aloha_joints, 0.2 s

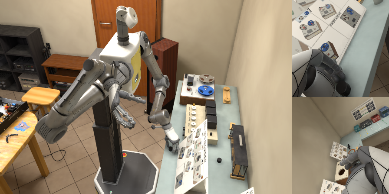R joints -45 66 108 144 -106 104 -49, 258 -533 669, 91 -9 -39, -16 -97 -16, 104, tips 9 -10 133, 25 112 135, 7 113 135, -11 113 131. L joints 24 13 -87 97 -9 -63 62, 368 -125 18, 0 0 -100, -78 62 0, 39, tips 14 -23 134, 25 -78 136, 7 -78 135, -11 -43 71. Torso joints 913. Base. Camera 444 -1246 1305, -17 78 -61, 98 20 -1
[0.411, 0.235, -1.514, 1.684, -0.158, -1.097, 1.087, 0.37, 0.014, -0.023, 0.134, 0.025, -0.078, 0.136, 0.007, -0.078, 0.135, -0.011, -0.043, 0.071, -0.788, 1.152, 1.889, 2.516, -1.849, 1.822, -0.853, 1.00, 0.009, -0.010, 0.133, 0.025, 0.112, 0.135, 0.007, 0.113, 0.135, -0.011, 0.113, 0.131, 0.913, 0.000, 0.000, 0.000]

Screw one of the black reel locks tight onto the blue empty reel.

[0.410, 0.235, -1.514, 1.684, -0.159, -1.095, 1.088, 0.36, 0.015, -0.025, 0.134, 0.025, -0.076, 0.136, 0.007, -0.077, 0.135, -0.011, -0.044, 0.071, -0.787, 1.152, 1.889, 2.516, -1.849, 1.822, -0.853, 1.00, 0.009, -0.010, 0.133, 0.025, 0.112, 0.135, 0.007, 0.113, 0.135, -0.011, 0.113, 0.131, 0.913, 0.000, 0.000, 0.000]
